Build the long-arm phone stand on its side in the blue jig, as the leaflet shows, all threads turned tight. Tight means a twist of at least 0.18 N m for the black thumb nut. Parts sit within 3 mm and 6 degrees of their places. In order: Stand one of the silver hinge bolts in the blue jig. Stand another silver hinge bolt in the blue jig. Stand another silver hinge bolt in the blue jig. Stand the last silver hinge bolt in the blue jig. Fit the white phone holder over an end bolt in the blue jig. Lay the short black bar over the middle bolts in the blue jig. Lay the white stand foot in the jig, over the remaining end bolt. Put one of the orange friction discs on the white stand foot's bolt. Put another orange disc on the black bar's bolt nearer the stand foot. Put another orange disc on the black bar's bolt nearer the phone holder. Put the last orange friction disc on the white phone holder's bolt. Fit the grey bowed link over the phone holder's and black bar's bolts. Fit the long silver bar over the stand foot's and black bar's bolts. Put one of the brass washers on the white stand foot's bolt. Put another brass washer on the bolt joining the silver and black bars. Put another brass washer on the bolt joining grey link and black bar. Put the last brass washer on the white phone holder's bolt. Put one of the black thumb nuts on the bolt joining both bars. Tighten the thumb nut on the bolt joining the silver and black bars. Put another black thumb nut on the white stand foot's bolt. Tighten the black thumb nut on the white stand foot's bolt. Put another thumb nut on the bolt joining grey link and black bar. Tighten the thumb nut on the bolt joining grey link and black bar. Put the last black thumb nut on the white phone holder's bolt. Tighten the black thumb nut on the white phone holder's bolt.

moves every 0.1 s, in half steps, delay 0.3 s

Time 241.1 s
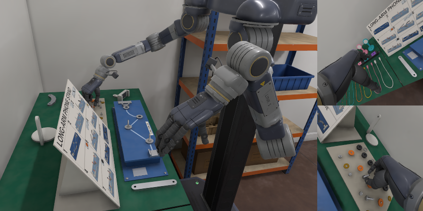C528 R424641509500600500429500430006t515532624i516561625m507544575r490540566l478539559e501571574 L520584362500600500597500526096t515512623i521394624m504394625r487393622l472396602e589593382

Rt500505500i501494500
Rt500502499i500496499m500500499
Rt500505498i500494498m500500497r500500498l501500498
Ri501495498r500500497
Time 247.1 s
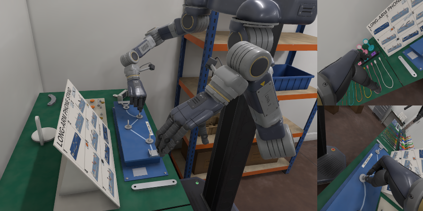C528 R486630484500600500540500408000t515535625i517552626m507544569r490541561l479540555e500565577 L520584362500600500597500526096t515512623i521394624m504394625r487393622l472396602e589593381

Rt500502499i500500501
Rt500499500i500501500
Rt500497500i500501500
Rt500496500i499503501
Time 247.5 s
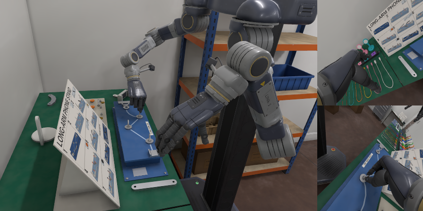C528 R486630484500600500540500408000t515536625i516553626m507544569r490541561l479540555e500565577 L520584362500600500597500526096t515512623i521394624m504394625r487393622l472396602e589593381

R501500501t500496499i499506501
Rt500491499i498517500m500500502r500500502l500500502
Rt500495500i498513500m500500504
Rt501500500i499508499m500500504
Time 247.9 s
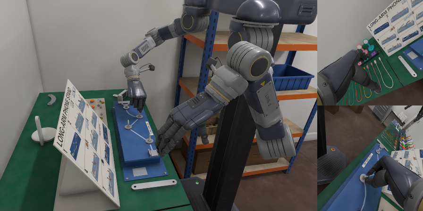C528 R486630484500600500540500408002t515531625i516553626m507544569r490541561l479540555e500565577 L520584362500600500597500526096t515512623i521394624m504394625r487393622l472396602e589593381

Rt500504500r500500502l500500502
Rm499500502
Ri500499500r499500502
Rm500500501l500499501
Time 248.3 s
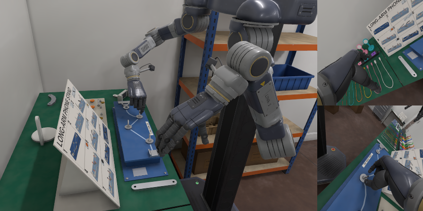C528 R486631484500600500540500408012t515527625i515565626m507544573r490541563l479540557e500565577 L520584362500600500597500526096t515512623i521394624m504394625r487393622l472396602e589593381

Rr500499501
Rr500499501
R500496500
R496482504500502500500
R486470512500506500500
R462472528500514500500
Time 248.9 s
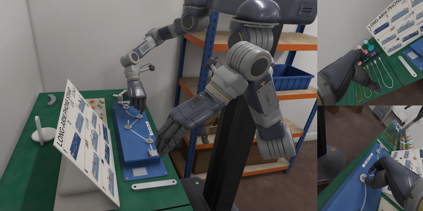C528 R486630484500600500540500408009t515530624i515564626m507544574r490540566l478539559e500565577 L520584362500600500597500526096t515512623i521394624m504394625r487393622l472396602e589593381

R439482544500520500500t500501500i500497500e517486520
R423492559500526500500t500502500i500498500e521488522
R417496563500528500500e519492517
R414500563500528500500e512496511
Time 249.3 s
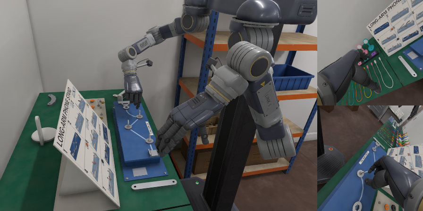C528 R478625490500600501531501405009t515530624i515563626m507544574r490540566l478539559e502562581 L520584362500600500597500526096t515512623i521394624m504394625r487393622l472396602e589593382

R413504564500528500500e506498505
R414506563500528500500e501500501
R416510561501528501500e497502497
R416516561500528503500e491504492
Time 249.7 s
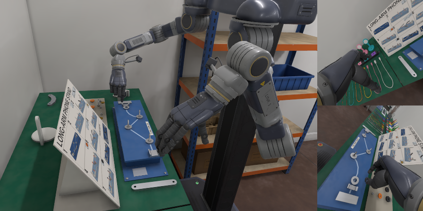C528 R461625502500600500512500401006t515532624i515562626m507544574r490540566l478539559e505561583 L520584362500600500597500526096t515512623i521394624m504394625r487393622l472396602e589593382

R418520561500526503500
R427522555501524501500
R436526547500522500500
R452528535500518500500
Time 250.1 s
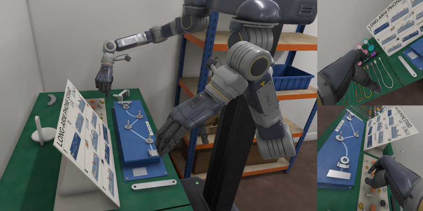C528 R439628517500600500488500401006t515532624i515562626m507544574r490540566l478539559e503562582 L520584362500600500597500526096t515512623i521394624m504394625r487393622l472396602e589593382

R471524523501514501500
R486512512
hold
hold
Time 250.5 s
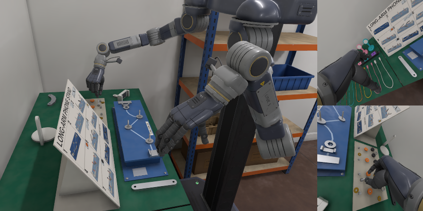C528 R428634525501600500475500403006t515532624i515562626m507544574r490540566l478539559e501565578 L520584362500600500597500526096t515512623i521394624m504394625r487393622l472396602e589593382

hold
hold
hold
R503510500
R504520498e497506495
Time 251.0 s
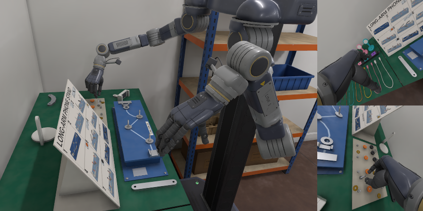C528 R427635526500600500474500403006t515532624i515562626m507544574r490540566l478539559e500565578 L520584362500600500597500526096t515512623i521394624m504394625r487393622l472396602e589593382

R504522498e498508493
R503520500e498510493
R503516500e498508493
R503510500e498504496
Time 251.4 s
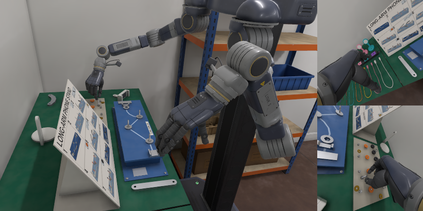C528 R427638526500600500474500403006t515532624i515562626m507544574r490540566l478539559e500567577 L520584362500600500597500526096t515512623i521394624m504394625r487393622l472396602e589593381

R501504501499500501500
hold
hold
Rt500504500i501494500
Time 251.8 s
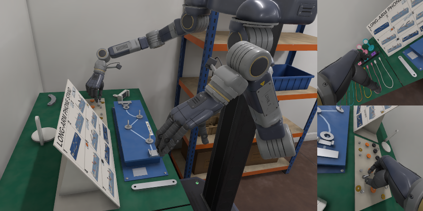C528 R427641526500600500474500403006t515532624i515562626m507544574r490540566l478539559e500568576 L520584362500600500597500526096t515512623i521394624m504394625r487393622l472396602e589593381

Rt500505500i501493500
Rt500505500i501493500
Rt500505500i501493499
Rt500505500
Rt500502499
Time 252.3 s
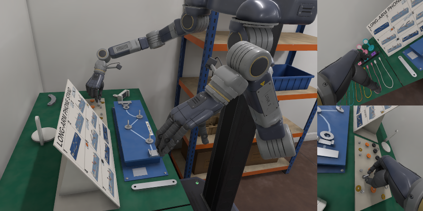C528 R427641526500600500474500403001t515534625i516558626m507544574r490540566l478539559e500568576 L520584362500600500597500526096t515512623i521394624m504394625r487393622l472396602e589593381

Rt501505498i501494498m500500498r500501498l501500498
Rm500500497r500500497
Rt501507498i501493498m500500497l501500497
R503496500m500500497r500500497
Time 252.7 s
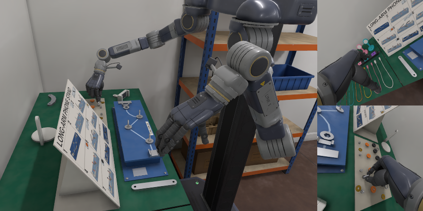C528 R427641526500600500474500403000t515537625i516554626m507544574r490540566l478539559e500568576 L520584362500600500597500526096t515512623i521394624m504394625r487393622l472396602e589593381

R503482500
R503464500500498500500t500506499m500500498r500501498l500501499
R507442498500490500500
R514426494500480500500e488460513
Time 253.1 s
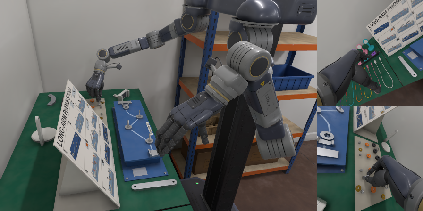C528 R427641526500600500474500403000t515537624i516554626m507544571r490540563l479539557e501568576 L520584362500600500597500526096t515512623i521394624m504394625r487393622l472396602e589593381

R534422483500470500500
R555426472500464500500
R572440465500464500500
R583458459500464497500e511482515
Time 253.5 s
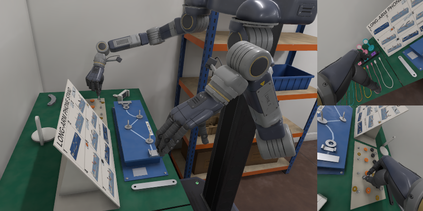C528 R428629525499600500482500402000t515537625i516553626m507544569r490541561l479540555e500562579 L520584362500600500597500526096t515512623i521394624m504394625r487393622l472396602e589593381

R587474457500464497500e511488512
R588484456500464500500e509494508
R586496459500466500500e509502505
R577506462499470499500e503506500
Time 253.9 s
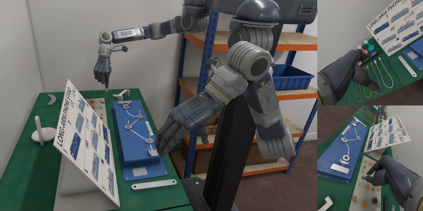C528 R446616516500600500513500401000t515537625i516554626m507544569r490541561l479540555e503556584 L520584362500600500597500526096t515512623i521394624m504394625r487393622l472396602e589593382

R561510468499476499500
R543512479500482500500
R522508490
R507502498
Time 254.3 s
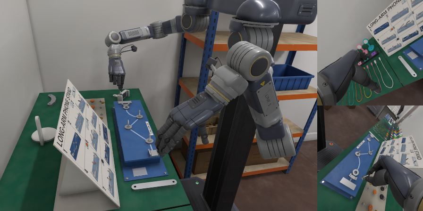C528 R463615508499600500536500407000t515537625i516554626m507544569r490541561l479540555e504557585 L520584362500600500597500526096t515512623i521394624m504394625r487393622l472396602e589593382

R501500501499500499500
hold
hold
R503502500499484499500
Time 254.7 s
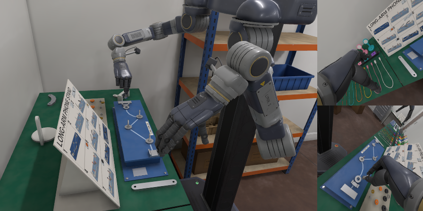C528 R467617506499600500542501409000t515537625i516554626m507544569r490541561l479540555e504558584 L520584362500600500597500526096t515512623i521394624m504394625r487393622l472396602e589593381

R503506500499470499500
R500510500497462497500
R501510501497458497500e463498472
R503510500497462497500e465494474
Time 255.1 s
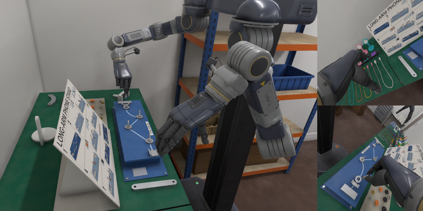C528 R467618506500600499549499413000t515537625i516554626m507544569r490541561l479540555e502558582 L520584362500600500597500526096t515512623i521394624m504394625r487393622l472396602e589593382

R503510500497468497500
R503510503499476499500
R504510501499484499500
R503522500
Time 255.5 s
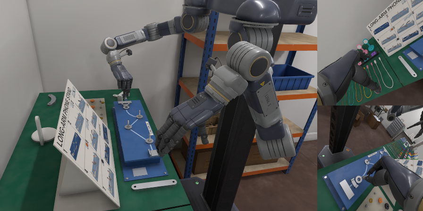C528 R467620505503600497570496429000t515537625i516554626m507544569r490541561l479540555e496558578 L520584362500600500597500526096t515512623i521394624m504394625r487393622l472396602e589593381

R501534501
R501532501
R501522501
R501514501t501507498m500500499l500500499
